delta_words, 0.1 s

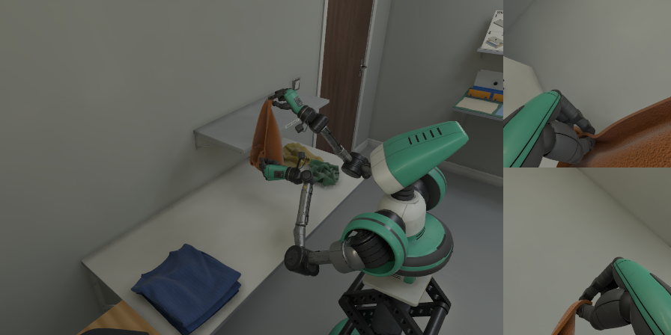R 70 532 1374, -78 22 58, -17 -98 13, 0, tips 15 38 125, 17 51 125, 7 45 63, -10 43 56, -22 42 51. L 34 787 1329, -42 0 91, 91 0 42, 0, tips 11 -39 124, 17 -54 126, 6 -45 62, -10 -43 56, -22 -42 50. Base. Camera 1170, -1 53 85, 100 2 0

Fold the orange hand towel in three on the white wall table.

R right 0t503524490i505476489m500500501r500500500l501500500 L right 0t507478491i504527488m500500500r500500500l500500500 B500500500
